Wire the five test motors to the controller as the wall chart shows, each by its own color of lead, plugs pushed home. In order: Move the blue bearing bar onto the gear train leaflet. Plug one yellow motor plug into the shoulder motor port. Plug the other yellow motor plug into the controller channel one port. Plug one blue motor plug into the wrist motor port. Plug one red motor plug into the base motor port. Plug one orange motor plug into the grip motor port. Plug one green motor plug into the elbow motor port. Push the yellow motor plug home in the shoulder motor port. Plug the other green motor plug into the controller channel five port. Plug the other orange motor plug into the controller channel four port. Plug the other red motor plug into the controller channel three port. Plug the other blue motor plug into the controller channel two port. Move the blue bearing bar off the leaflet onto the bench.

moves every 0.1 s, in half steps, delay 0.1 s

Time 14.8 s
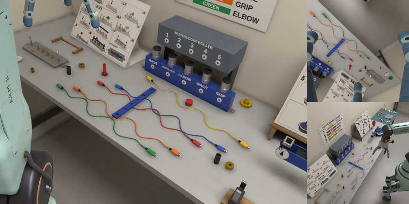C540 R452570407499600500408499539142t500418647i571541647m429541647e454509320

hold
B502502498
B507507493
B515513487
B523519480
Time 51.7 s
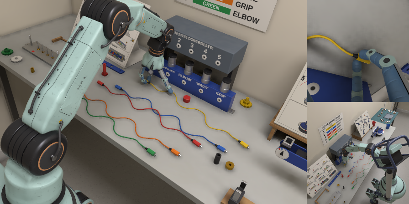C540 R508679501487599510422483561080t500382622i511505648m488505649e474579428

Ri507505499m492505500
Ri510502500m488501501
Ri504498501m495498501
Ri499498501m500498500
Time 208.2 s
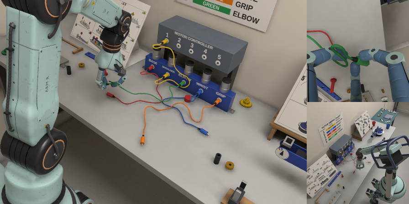C540 R468655456484599499401484495019t500473635i513503639m488501638e448551385

Rm510500495
Rt500500501
hold
hold
hold
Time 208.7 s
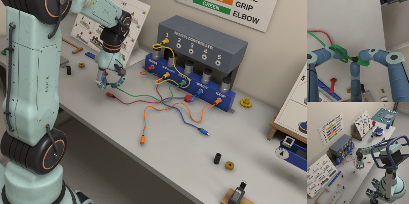C540 R468655456484599499401484495021t500470639i513503639m488501638e448551385

hold
hold
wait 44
R514490498500512504500
R530478496499524508500
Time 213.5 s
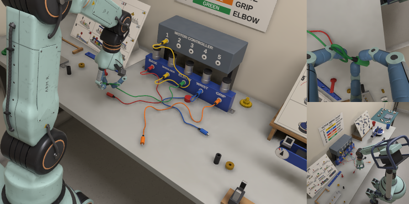C540 R468655456484599499401484495021t500470639i513503639m488501638e448551385

R547466492501536510500
R559458491502546514500
R567454490504552516500
R567454490504552516500
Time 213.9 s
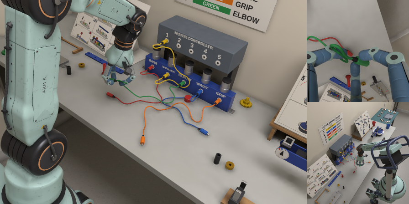C540 R477648455476597505405476521021t500470639i513503639m488501638e447551385

R567452488506552515500
R567452488508554515500
R567456490510554513500
R570460493509552509500
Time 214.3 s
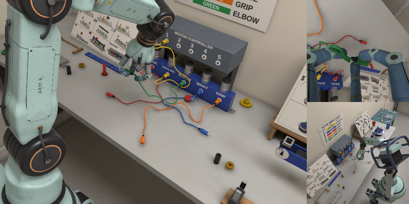C540 R494636453470592524428462558021t500470639i513503639m488501638e448551385

R574466497509554505500
R577474501506556503500
R581482504504556501500
R584490508502556500500
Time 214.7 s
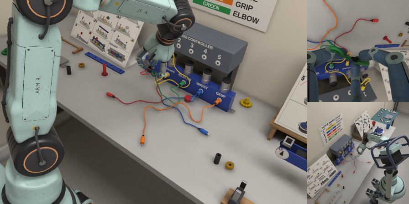C540 R509629452477589538455455577021t500470639i513503639m488501638e449551386

R586492510500556498500
R586490510500556498500
R586492510500556498500
R586492512500556498500
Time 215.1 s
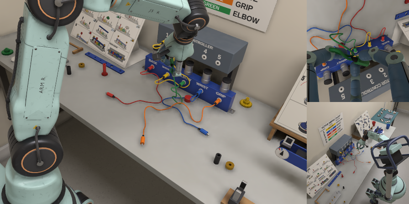C540 R528627454494589545491455589021t500470639i513503639m488501638e454552389

R584490512502556498500
R584490512501556496500
R584490512500556496500
R578492513500552498500
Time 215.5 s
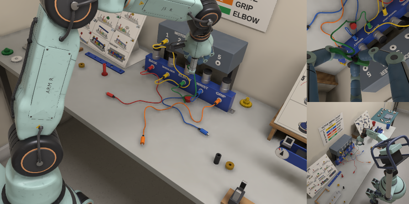C540 R547625457514589543528455585021t500470639i513503639m488501638e461555392

R564494510500542498500
R543496507500530498500
R523496503500516498500
hold
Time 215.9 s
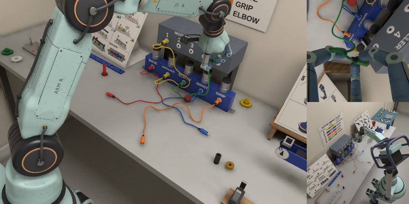C540 R562624459526589536554455572021t500470639i513503639m488501638e468558395

R500500500
R500500500502500498500
hold
R500500500500500500500
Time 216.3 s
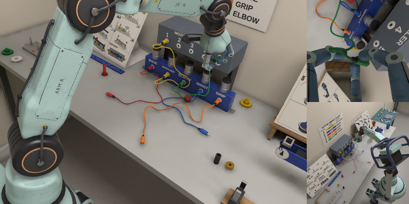C540 R563624459528589536555455570021t500470639i513503639m488501638e468558395

hold
hold
hold
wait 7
R497518506498498500500
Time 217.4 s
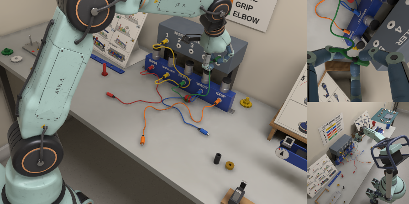C540 R563624459528589536555455570021t500470639i513503639m488501638e468558395

R494536513498494502500
R495554523497490504500
R497562529497486504500
R506548534496488502500
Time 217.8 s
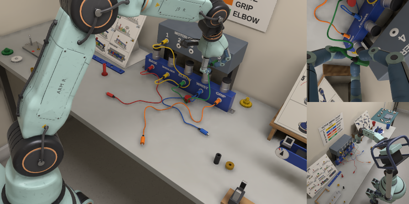C540 R562631462525590535552457573021t500470639i513503639m488501638e470560397

R514526533496490502500
R518510530498494502500
R519504526500496502500
R512500515
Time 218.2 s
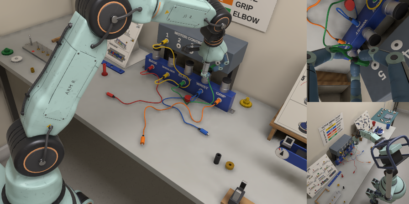C540 R564638469520592535548460578021t500471639i513503639m488501638e477565402

hold
hold
hold
R502500504
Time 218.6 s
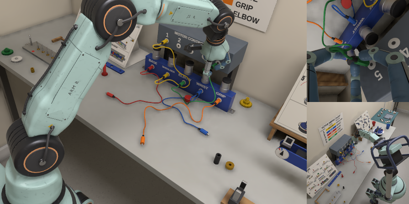C540 R565638470520592535547460579021t500471639i513503639m488501638e479566403

R505502505500500498500
R505502507
R507500507
R509500509
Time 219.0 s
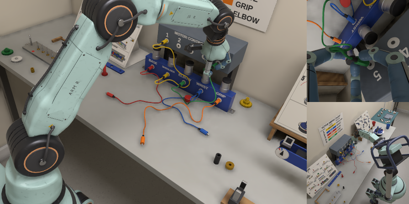C540 R566638472520591535547459579021t500471639i513503639m488501638e480567404

R509502511
R510500513
R510502513
R512502513
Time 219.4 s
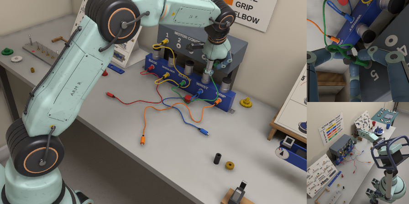C540 R568638473520591535547460579021t500470639i514500638m489498637e481569405

R510502513
R500502502
R495500495
R495500495
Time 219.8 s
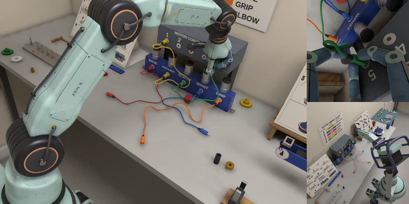C540 R568638474521591535547459579021t500470639i514500638m489497636e482569406

hold
hold
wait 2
Rt500500501i507505499m492506501
Ri507507500m490510504
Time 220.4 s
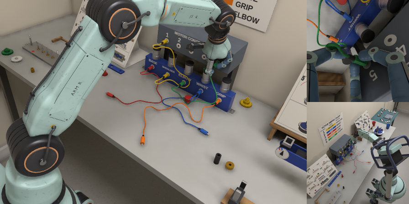C540 R568638474521591535547459579020t500471639i513503639m488500637e481569405

Ri507508500m489512506
Ri508508504m490509506
Ri503502504m491509505
Rt500499501i500499503m491510505
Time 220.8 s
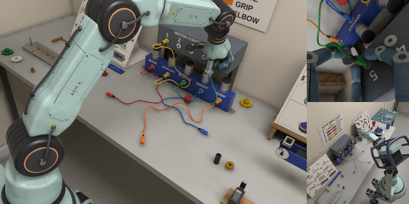C540 R567638473521591535547459579035t500471640i522512640m479507642e481568405

Rt500498501m491511504
Rt500495504i498498500m492511504
Rt500491506m493511503
Rm495511502
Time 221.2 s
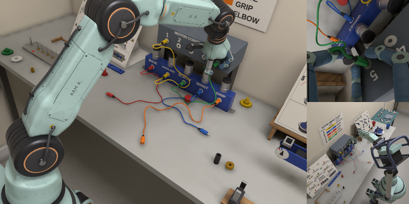C540 R567638473521591535547459578037t500468642i521510642m477509644e481568405

Rt500496502m497510500
Rm499510499
Rm499509498
R500498500498502502500m499509499
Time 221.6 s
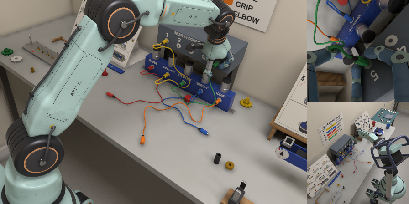C540 R567638473521591535547459578041t500461647i521510642m479509642e481568405

R496496497493506505500m498509501
R491494493489510507500m497508504
R489494489487514508500m498501504
R486496488487514508500i500500501m500495503
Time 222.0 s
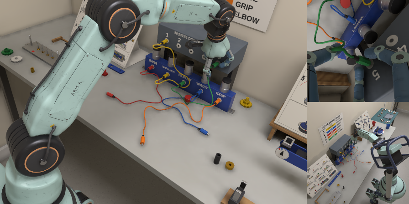C540 R566638472519594529554466577045t500461647i521510642m477517644e481569406

R487496490489512507500i499500503m503494502
R491496493493508505500i498500503m504496501
Ri498501503m504498501
Rm503499500
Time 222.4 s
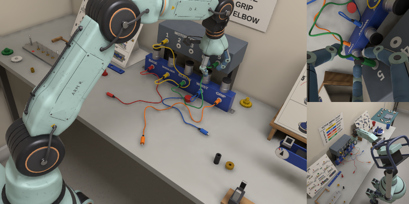C540 R564637470517596521561473575041t500461647i520510645m479511646e481569407

Ri499500501
Ri497499500m503499500
Ri492496501m507496501
Rm507496501
Ri493496500m507496500
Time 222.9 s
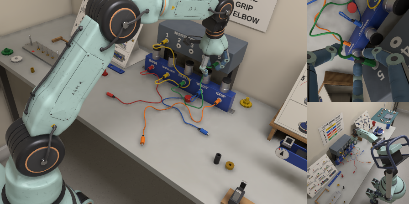C540 R564637469517596521560473575036t500461647i517509647m483510647e481569407

Ri493496499m507496499
Ri494497499
Ri491495498m507497499
Ri489495496m509496498
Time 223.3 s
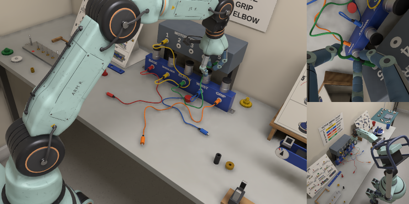C540 R563637469517596521560473575025t500461647i510505648m490505647e481569407

Ri487494494m511496496
Ri487495493m513496494
Ri488496493m514498493
Ri489498493m513500493
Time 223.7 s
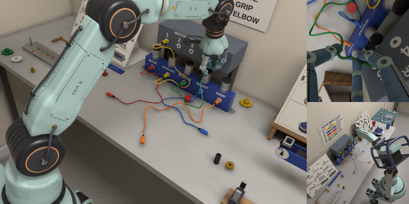C540 R564637470517596521560473575022t500461647i508503648m491503648e481569407

hold
hold
R502500502i502501501m498501501
R507498505i505503503m494502502
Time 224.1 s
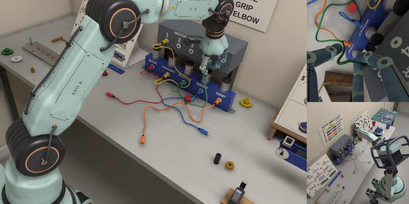C540 R564637469517596521561474575016t500461647i504502645m496503645e481569407

R511498511i508505505m491503504
R514500514i507506504m491505503
R516502518i504509504m495505503
R516502518i497508500m502502500
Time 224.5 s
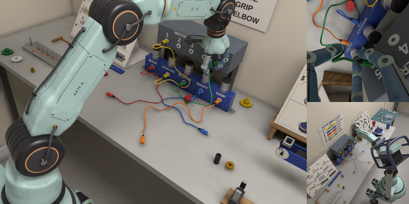C540 R565637471517596521560473575027t500461647i512504649m488505648e483571408

R510500513i491503496m505498498
R505500505m506497497
R495500493m509496496
R483498480m513495494
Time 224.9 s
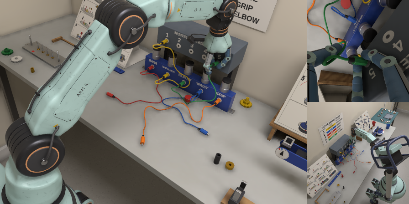C540 R567637474517596520560474575029t500460647i512509649m488506648e486574410

R483496478m515494492
R490496487m515495492
Rm504499498
Rm495503504
